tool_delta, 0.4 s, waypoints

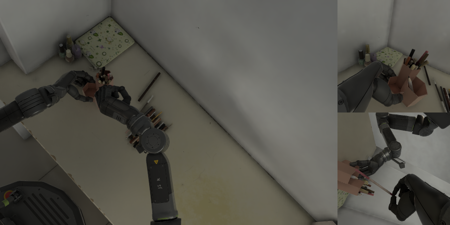R -14 984 428, -13 18 98, -99 -12 -11, 0, tips 17 37 106, 19 54 108, 6 44 70, -10 41 62, -21 40 56. L -84 1153 479, 74 67 0, 0 0 -100, 48, tips 16 -12 125, 20 -74 126, 4 -75 126, -12 -71 122, -28 -71 109. Camera 1956, 15 93 33, 99 -16 0

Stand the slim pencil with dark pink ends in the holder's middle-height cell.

R484531512489481488500t500503499i500499499m500500500r500500500l500500500 L500500500500500500485t500491499i500503499m500504499r499501500l500499500
